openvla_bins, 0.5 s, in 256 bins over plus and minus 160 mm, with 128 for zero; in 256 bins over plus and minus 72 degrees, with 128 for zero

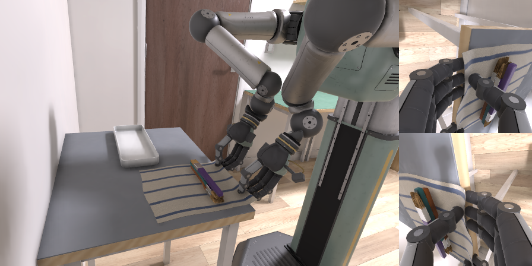R 71 98 778, -56 83 0, 73 49 47, 0, tips 0 -12 145, 23 7 147, 0 6 147, -23 7 147. L 126 152 650, -62 77 15, -69 -45 -57, 3, tips 0 13 145, 23 -7 147, 0 -7 147, -23 -7 147. Base. Camera 380, 9 -93 -36

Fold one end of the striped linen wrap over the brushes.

126 116 120 141 135 109 0 128 132 127 128 124 127 128 125 127 128 124 127 124 114 123 133 138 108 0 128 123 128 128 131 128 128 131 128 128 131 128 128 128 128
